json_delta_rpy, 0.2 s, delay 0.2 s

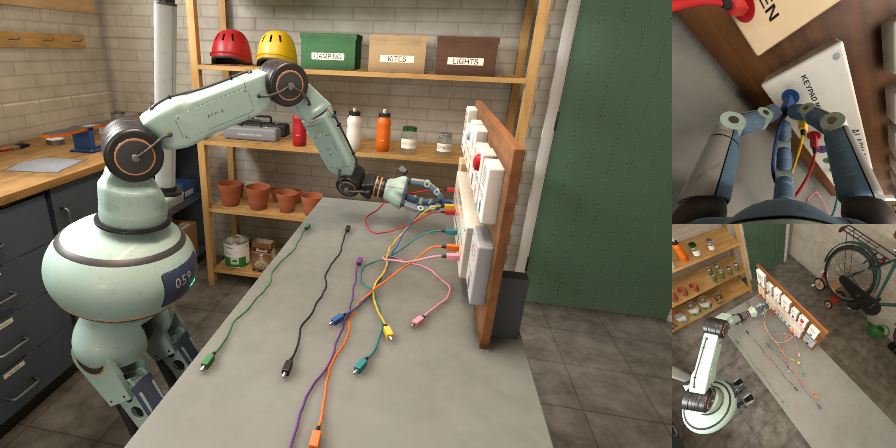R 648 375 86, 99 -1 -16, 7 -86 50, 11, tips 0 -13 147, 12 6 147, -12 7 147. Base. Camera 621 -855 477, -19 91 -36, 98 22 3

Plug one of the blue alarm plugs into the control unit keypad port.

{"arm": {"position": {"x": 0.0, "y": -0.4, "z": -0.5}, "grip": 0.00, "thumb": {"thumb_x": 0.0, "thumb_y": 1.4, "thumb_z": 0.1}, "index": {"index_x": -1.4, "index_y": -0.5, "index_z": -0.3}, "middle": {"middle_x": 3.2, "middle_y": -1.6, "middle_z": 0.2}}}
